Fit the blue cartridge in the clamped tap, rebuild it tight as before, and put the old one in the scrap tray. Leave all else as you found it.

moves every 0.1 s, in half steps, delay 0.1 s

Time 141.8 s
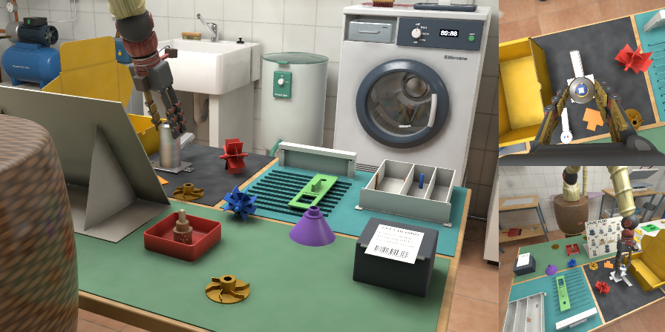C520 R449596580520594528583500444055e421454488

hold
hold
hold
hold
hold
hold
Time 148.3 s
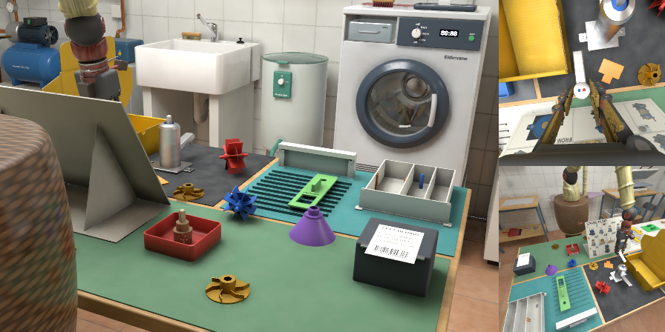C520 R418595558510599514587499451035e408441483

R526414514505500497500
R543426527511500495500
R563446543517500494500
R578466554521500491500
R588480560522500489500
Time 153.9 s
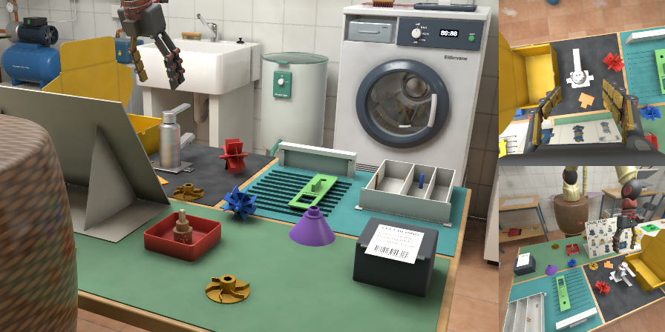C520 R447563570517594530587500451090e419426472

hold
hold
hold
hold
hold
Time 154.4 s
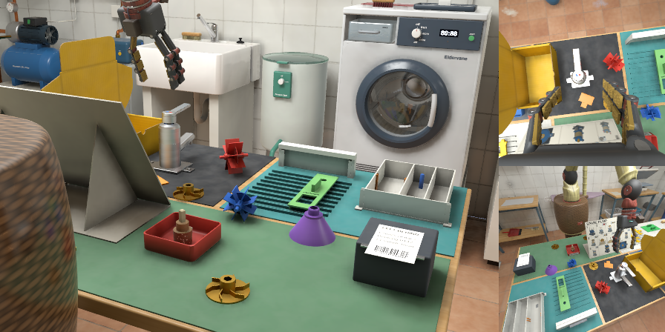C520 R447563570517594530587500451090e419426472

hold
hold
hold
hold
hold
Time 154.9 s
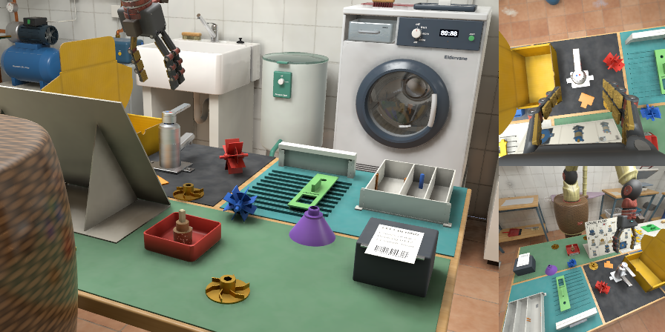C520 R447563570517594530587500451090e419426472

done
